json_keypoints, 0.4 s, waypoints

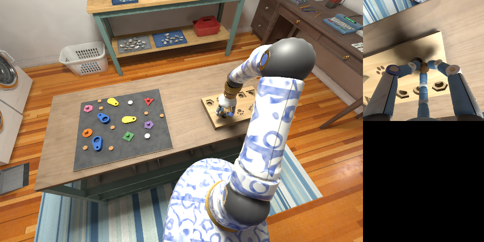R 500 -9 74, 0 0 -100, 41 91 0, 19, tips 0 -16 147, 15 9 147, -16 9 147. Base. Camera -19 159 774, 53 6 -85, 12 -99 0
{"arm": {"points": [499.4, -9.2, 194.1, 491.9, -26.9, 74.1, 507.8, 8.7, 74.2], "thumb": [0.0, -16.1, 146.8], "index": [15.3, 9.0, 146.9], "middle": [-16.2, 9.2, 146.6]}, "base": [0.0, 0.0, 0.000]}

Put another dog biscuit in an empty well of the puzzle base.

{"arm": {"points": [505.6, -24.7, 194.5, 502.1, -36.3, 74.5, 511.5, -14.0, 74.5], "thumb": [0.0, -9.0, 143.7], "index": [5.7, 3.2, 142.1], "middle": [-7.8, 4.6, 142.6]}}
